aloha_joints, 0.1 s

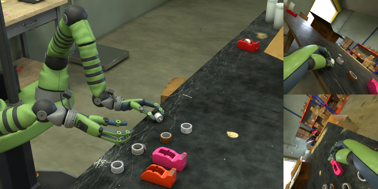R joints 56 64 95 91 -87 37 108, 791 -224 225, 38 91 -17, 84 -42 -36, 22, tips 20 67 141, 23 104 144, 6 102 144. L joints -42 48 -28 126 38 -66 62, 700 98 15, 87 -36 -33, -43 -89 -15, 27, tips 19 -63 142, 23 -105 144, 6 -105 145. Torso joints 445. Camera 1527 -1199 986, -48 73 -48, 84 54 -3
[-0.725, 0.832, -0.483, 2.196, 0.666, -1.145, 1.075, 0.23, 0.019, -0.063, 0.142, 0.023, -0.105, 0.144, 0.006, -0.105, 0.145, 0.974, 1.121, 1.665, 1.592, -1.522, 0.641, 1.887, 0.18, 0.020, 0.067, 0.141, 0.023, 0.104, 0.144, 0.006, 0.102, 0.144, 0.445]

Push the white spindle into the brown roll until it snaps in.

[-0.737, 0.803, -0.486, 2.199, 0.676, -1.127, 1.051, 0.10, 0.020, -0.070, 0.139, 0.022, -0.099, 0.145, 0.006, -0.101, 0.145, 0.974, 1.120, 1.665, 1.592, -1.522, 0.641, 1.887, 0.19, 0.021, 0.067, 0.141, 0.023, 0.104, 0.144, 0.006, 0.102, 0.144, 0.445]
